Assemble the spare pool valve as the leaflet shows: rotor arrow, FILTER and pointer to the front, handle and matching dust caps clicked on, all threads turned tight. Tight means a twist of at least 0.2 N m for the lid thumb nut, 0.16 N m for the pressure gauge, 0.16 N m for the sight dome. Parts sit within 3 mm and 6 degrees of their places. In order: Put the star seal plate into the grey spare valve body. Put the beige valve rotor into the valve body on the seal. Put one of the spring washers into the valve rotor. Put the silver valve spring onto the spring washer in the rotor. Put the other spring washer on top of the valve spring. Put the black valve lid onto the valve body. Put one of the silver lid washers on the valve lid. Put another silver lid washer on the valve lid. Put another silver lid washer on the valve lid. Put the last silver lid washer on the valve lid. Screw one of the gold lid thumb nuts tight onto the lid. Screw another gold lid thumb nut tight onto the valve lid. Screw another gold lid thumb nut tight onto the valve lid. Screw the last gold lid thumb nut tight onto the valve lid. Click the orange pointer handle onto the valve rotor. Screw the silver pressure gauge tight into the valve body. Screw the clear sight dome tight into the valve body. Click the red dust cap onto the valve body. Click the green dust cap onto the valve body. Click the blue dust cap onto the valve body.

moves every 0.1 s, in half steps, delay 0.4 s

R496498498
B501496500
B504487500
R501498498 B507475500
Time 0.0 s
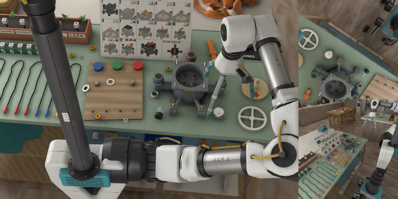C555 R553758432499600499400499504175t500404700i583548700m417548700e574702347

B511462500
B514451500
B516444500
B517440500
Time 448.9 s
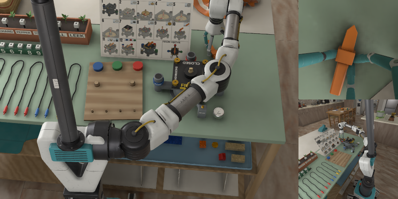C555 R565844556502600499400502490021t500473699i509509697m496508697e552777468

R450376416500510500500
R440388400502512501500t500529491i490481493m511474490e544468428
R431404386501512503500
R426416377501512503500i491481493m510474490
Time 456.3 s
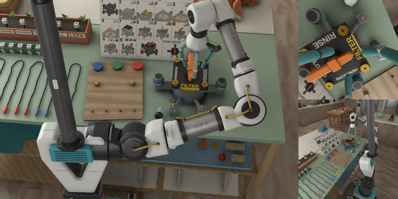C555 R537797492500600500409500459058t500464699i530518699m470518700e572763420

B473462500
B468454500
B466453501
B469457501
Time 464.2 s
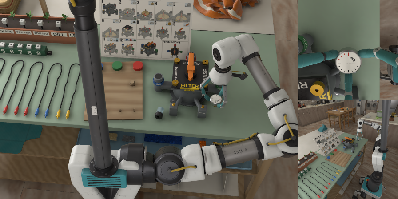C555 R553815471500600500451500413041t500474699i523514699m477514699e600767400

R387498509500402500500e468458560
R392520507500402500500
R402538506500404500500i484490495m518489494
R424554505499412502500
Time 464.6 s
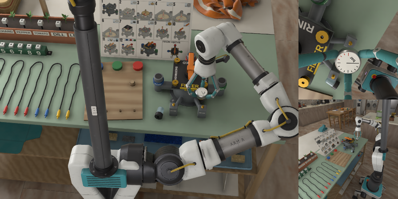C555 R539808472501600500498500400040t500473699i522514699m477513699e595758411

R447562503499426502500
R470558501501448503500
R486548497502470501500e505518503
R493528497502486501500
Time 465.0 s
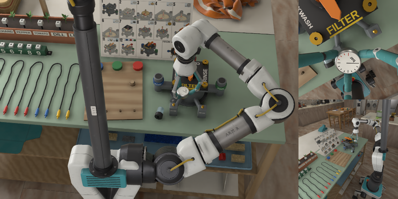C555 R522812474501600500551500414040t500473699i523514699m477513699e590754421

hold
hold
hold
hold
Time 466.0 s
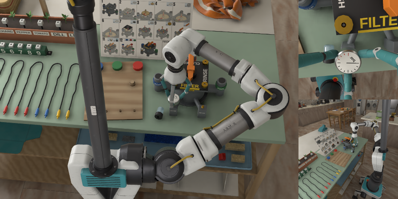C555 R517823474500600500575500433040t500473699i523514699m477513699e590756424

R496508498
R497508496
R497510496
R499510497
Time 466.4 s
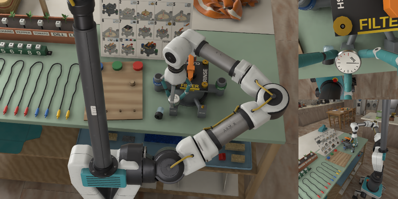C555 R517825475500600500575500433040t500473699i523514699m477513699e590757424

R498508499
hold
R498498499
hold
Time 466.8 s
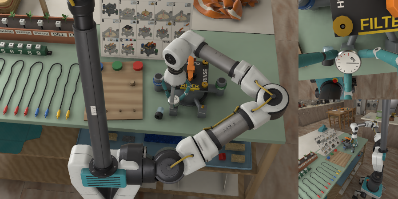C555 R517826474500600500575500433040t500473699i523514699m477513699e590758424

hold
hold
hold
hold
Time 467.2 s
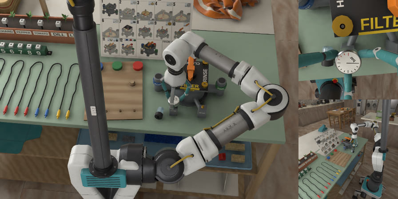C555 R517826474500600500574500433040t500473699i523514699m477513699e590758424

Rt500510498i487492496m515491496
R498500499t500504500i495497499m506497499
Rt500499500i501500500m499500500
R497502496i501501500m499501500
R494502479t500498500i501501500m499501500
R493500463t500498500i502501500m499501500
R507496472t500496500i504502500m495502500
R525496494t500496500i503502500m496502500
R537496525i503501500m497502500
R537498543i501501500
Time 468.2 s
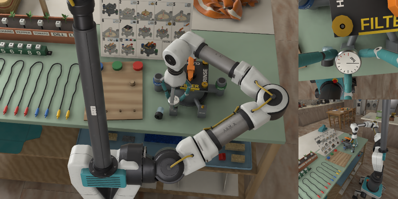C555 R517827473500600500574500433047t500470699i526515699m475514700e590759423

R509498542t500506499
R474498532t500506499
R444496519e469474545
R434496508
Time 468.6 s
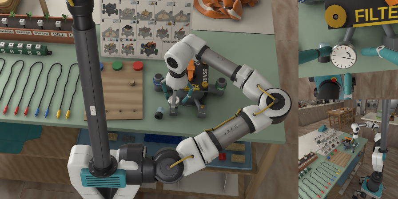C555 R520827473500600500575501433059t500460700i530517699m471517700e592761421

R452498485t500500501m502492499
R478498463m505491499
R506498443m502497499
R523498440i497501500m501500500
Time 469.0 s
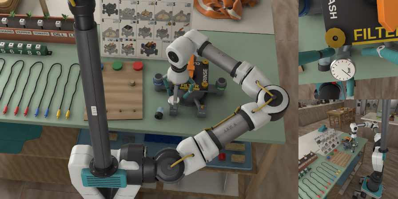C555 R516827478500600500575500433060t500466699i529518699m466523700e588757427

R533498465i492501500m500502501
R539498501i491499499m499502500
R543498534i497499500
R539500548t500503499i501500500
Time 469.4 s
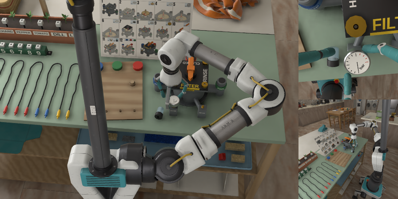C555 R514827471500600501575500433059t500466700i536518700m471516699e590758424

R510500543t500506498e493498514
R475498532t500506498e476482535
R444496519t500502500e468476547
R436496509t500499501m501497500e469480545
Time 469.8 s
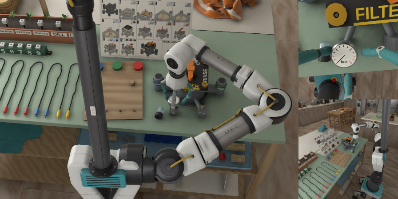C555 R520827473499600501575501434058t500461701i528517699m470517699e592761421

R452498485m503491500e489490517
R479498461m505491500e508504488
R505498440m503496500e526512459
R521496439m500501500
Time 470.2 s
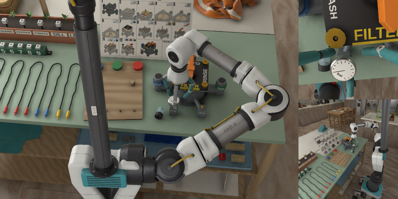C555 R517827478500600500575500433060t500467699i530517699m467525700e588757427

R534498467i492501499
R541498502i491500499
R544500533i497499500
R539500548i500499500
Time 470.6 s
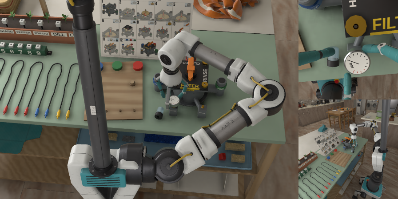C555 R514827471500600501575501433059t500466700i536518700m471515700e590758424

R510500543t500507499
R475498532t500507499i501500500
R444496519t500502499
R434496508t500499500e467474544
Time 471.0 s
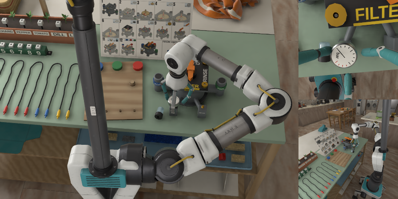C555 R521827474499600501575501434058t500461700i528517699m470517700e592760421

R452498485m502491499
R478498463m505491499
R507498441m503497499
R521496439m501501500
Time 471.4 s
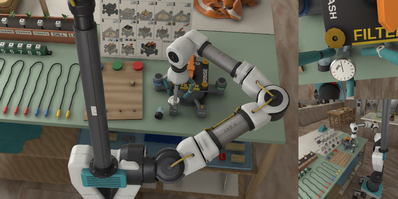C555 R517827478500600500575500433059t500467699i529517699m467525700e588758427

R533498465i492502499
R539498501i491500499
R544498533i497500500m499501500
R539500548i501500500
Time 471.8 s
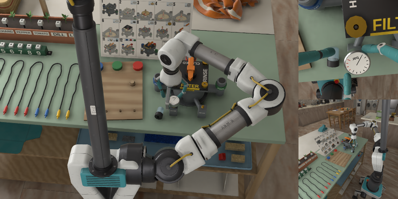C555 R514827471500600501575500433058t500466699i536518700m471516699e590758424

R510500543t500506499
R475498532t500507499e480482532
R444496519t500502500
R434496508t500499500
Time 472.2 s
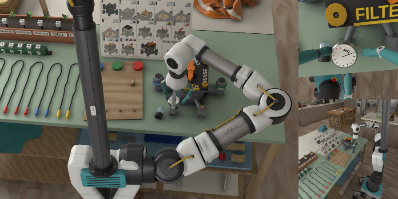C555 R520827473499600501575501434058t500460700i528518699m471517699e592761421

R452498485m503491499
R478500463m505491499
R507498441m502497500
R523498438i497500500m500501500
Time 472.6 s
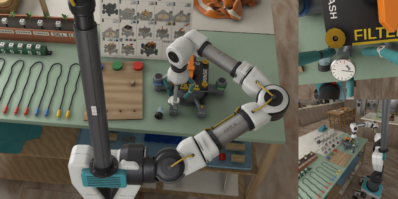C555 R517827478500600500575500433060t500467699i530518699m467525700e588757427

R535498466i492501500
R539498501i491499499
R535498533i497500500
R526498542t500504500i501500500
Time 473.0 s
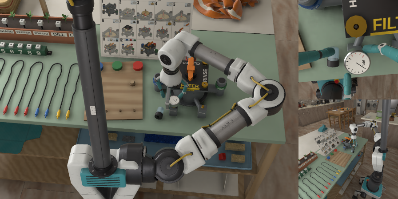C555 R514827471500600501575500433059t500465699i536518700m471516699e590758424

R500498527t500507500e492492512
R477498507t500506500
R470498494t500504499
Rt500501500
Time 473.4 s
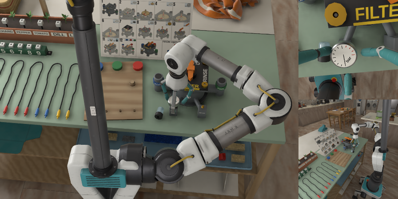C555 R519827473499600501575501433058t500461700i528517699m470517699e592761421

Rt500498500
hold
hold
hold
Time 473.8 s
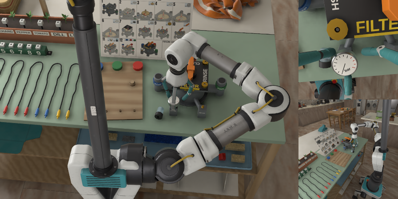C555 R517827475500600500575500433054t500468699i530517699m470517699e590758424

hold
hold
R496498498
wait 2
R493496479
R491496464
R505496471
R524496496
R537498525
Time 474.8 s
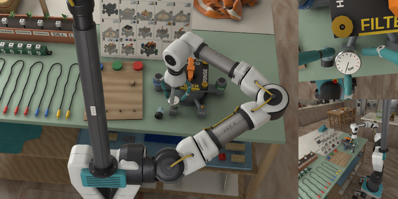C555 R517827474500600500574500433056t500466699i530517699m470517699e590758424

R535498542
R509500540498500499500t500506499
R474498532t500506499
R444498519t500502500e468476547
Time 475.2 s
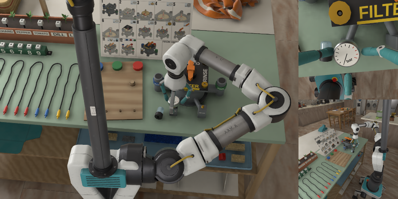C555 R518827471500600501575501433058t500462700i530517699m470517699e592760421

R433496510t500499500m501497500
R453498486m502492500
R479498461t500499500m505492500
R507498441m502497500
